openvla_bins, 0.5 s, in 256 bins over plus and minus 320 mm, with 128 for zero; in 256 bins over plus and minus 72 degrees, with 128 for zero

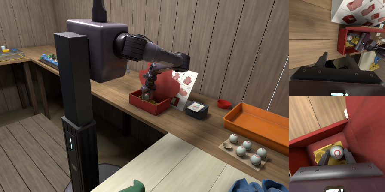R 14 7 1475, -17 69 70, 85 -26 46, 47. L -148 -182 1491, 33 94 9, 69 -17 -70, 60. Base. Camera 698, 6 -90 -44

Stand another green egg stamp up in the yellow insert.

128 112 119 128 128 128 124 128 128 128 128 128 128 140 128 128 128
